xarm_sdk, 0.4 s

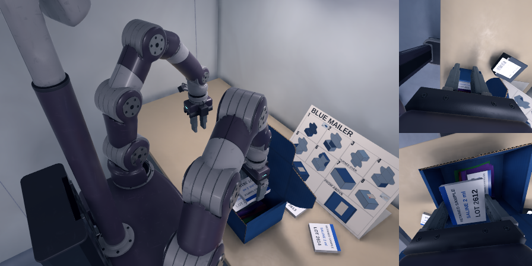R 400 12 157, -1 -1 -100, 1 100 -1, 83. L 367 296 246, -1 0 -100, 100 0 -1, 28. Base. Camera -62 -437 951, 38 65 -66, 85 -53 -3
right.set_servo_cartesian([399.7, 12.4, 157.1, -179.6, -0.4, 179.6])
right.set_gripper_position(747)
left.set_servo_cartesian([366.5, 296.5, 245.9, -179.4, 0.2, 89.8])
left.set_gripper_position(254)
base.move(0.0, 0.0, 0.0)

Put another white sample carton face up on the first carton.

right.set_servo_cartesian([403.1, 67.2, 112.1, -179.9, -0.3, 180.1])
right.set_gripper_position(723)
left.set_servo_cartesian([366.6, 296.8, 245.7, -179.4, 0.2, 89.8])
